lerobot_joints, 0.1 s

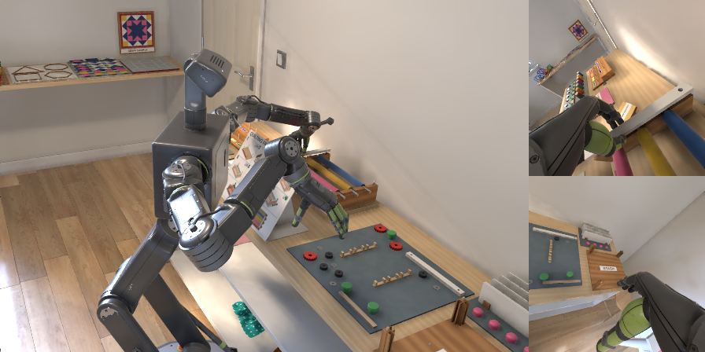R joints 96 69 -62 129 -101 98 -120, 401 -268 1172, 0 0 -100, 100 -8 0, 96, tips 15 -12 123, 21 106 124, 4 106 125, -13 107 122, -28 104 102. L joints 44 82 -56 64 51 -85 111, 316 756 927, 4 6 -100, 55 -83 -3, 16, tips 15 -33 124, 24 -64 126, 6 -63 125, -10 -43 56, -22 -42 51. Torso joints 461. Base. Camera 366 -1408 1857, -9 89 -44, 99 12 6
{"right_j1.pos": 96.0, "right_j2.pos": 69.1, "right_j3.pos": -62.4, "right_j4.pos": 129.0, "right_j5.pos": -101.0, "right_j6.pos": 97.7, "right_j7.pos": -119.7, "right_grip.pos": 100, "right_thumb_x.pos": 15.0, "right_thumb_y.pos": -12.1, "right_thumb_z.pos": 123.1, "right_index_x.pos": 21.1, "right_index_y.pos": 105.7, "right_index_z.pos": 124.2, "right_middle_x.pos": 4.0, "right_middle_y.pos": 106.3, "right_middle_z.pos": 125.3, "right_ring_x.pos": -12.5, "right_ring_y.pos": 106.7, "right_ring_z.pos": 121.6, "right_little_x.pos": -28.1, "right_little_y.pos": 104.4, "right_little_z.pos": 102.2, "left_j1.pos": 44.3, "left_j2.pos": 82.0, "left_j3.pos": -56.0, "left_j4.pos": 63.8, "left_j5.pos": 51.3, "left_j6.pos": -85.4, "left_j7.pos": 111.1, "left_grip.pos": 16, "left_thumb_x.pos": 15.3, "left_thumb_y.pos": -32.6, "left_thumb_z.pos": 124.4, "left_index_x.pos": 23.8, "left_index_y.pos": -63.7, "left_index_z.pos": 125.6, "left_middle_x.pos": 6.2, "left_middle_y.pos": -63.0, "left_middle_z.pos": 125.0, "left_ring_x.pos": -9.8, "left_ring_y.pos": -43.1, "left_ring_z.pos": 55.7, "left_little_x.pos": -21.8, "left_little_y.pos": -42.3, "left_little_z.pos": 50.5, "t1.pos": 460.8, "forward.pos": 0.0, "left.pos": 0.0, "turn_left.pos": 0.0}

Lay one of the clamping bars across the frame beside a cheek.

{"right_j1.pos": 95.9, "right_j2.pos": 69.2, "right_j3.pos": -62.4, "right_j4.pos": 129.0, "right_j5.pos": -101.0, "right_j6.pos": 97.7, "right_j7.pos": -119.8, "right_grip.pos": 100, "right_thumb_x.pos": 14.9, "right_thumb_y.pos": -12.0, "right_thumb_z.pos": 123.1, "right_index_x.pos": 21.1, "right_index_y.pos": 105.6, "right_index_z.pos": 124.3, "right_middle_x.pos": 3.9, "right_middle_y.pos": 106.3, "right_middle_z.pos": 125.3, "right_ring_x.pos": -12.6, "right_ring_y.pos": 106.7, "right_ring_z.pos": 121.6, "right_little_x.pos": -28.2, "right_little_y.pos": 104.3, "right_little_z.pos": 102.2, "left_j1.pos": 43.9, "left_j2.pos": 82.4, "left_j3.pos": -56.1, "left_j4.pos": 64.6, "left_j5.pos": 51.7, "left_j6.pos": -84.5, "left_j7.pos": 111.2, "left_grip.pos": 1, "left_thumb_x.pos": 16.3, "left_thumb_y.pos": -41.9, "left_thumb_z.pos": 121.9, "left_index_x.pos": 22.5, "left_index_y.pos": -58.0, "left_index_z.pos": 124.2, "left_middle_x.pos": 6.0, "left_middle_y.pos": -58.2, "left_middle_z.pos": 123.3, "left_ring_x.pos": -9.9, "left_ring_y.pos": -43.3, "left_ring_z.pos": 55.5, "left_little_x.pos": -21.4, "left_little_y.pos": -42.3, "left_little_z.pos": 50.5, "t1.pos": 460.8, "forward.pos": 0.1, "left.pos": -0.1, "turn_left.pos": 0.0}
